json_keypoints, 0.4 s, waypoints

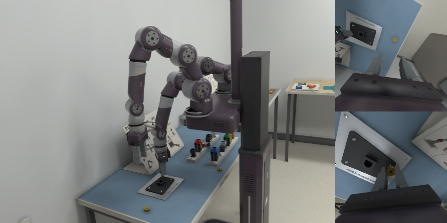R 286 177 48, 0 -1 -100, 69 -72 1, 23. L 234 415 250, 0 -1 -100, -20 98 -1, 48. Base. Camera -429 1262 762, 50 -82 -29, -87 -49 -8
{"right": {"points": [285.5, 178.2, 167.8, 270.5, 192.9, 47.6, 300.6, 161.6, 47.9]}, "left": {"points": [233.3, 415.5, 369.7, 226.7, 448.2, 249.4, 240.4, 381.1, 249.9]}, "base": [0.0, 0.0, 0.000]}

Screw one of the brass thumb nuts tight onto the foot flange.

{"right": {"points": [287.0, 179.3, 166.3, 278.0, 187.8, 46.3, 296.3, 168.8, 46.4]}, "left": {"points": [233.3, 415.7, 369.5, 226.7, 448.5, 249.3, 240.4, 381.4, 249.8]}}
